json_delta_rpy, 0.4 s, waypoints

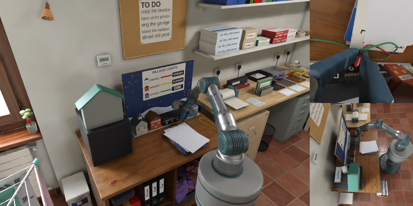R 695 -24 63, -3 36 -93, -19 91 36, 10. Base. Camera -660 642 1106, 82 -26 -50, -31 -95 -1

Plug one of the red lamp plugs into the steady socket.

{"arm": {"position": {"x": 23.9, "y": 5.2, "z": -11.3}, "rotation": {"roll": 0.1, "pitch": 0.1, "yaw": -0.1}, "grip": 0.08}, "base": {"forward": -0.1, "left": 0.9, "turn_left": 0.0}}
